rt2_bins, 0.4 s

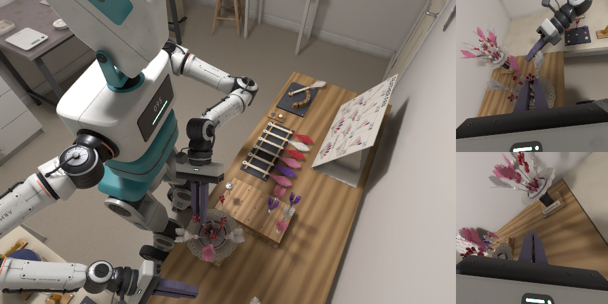R 376 -398 136, 85 20 -50, -30 -59 -75, 4. L 342 -221 239, 17 -67 -72, -98 -2 -22, 11. Base. Camera 516 -488 1006, -18 55 -82, 96 29 -1

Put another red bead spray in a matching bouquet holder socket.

0 128 128 128 128 128 128 241 128 120 124 128 128 129 239 128 128 128
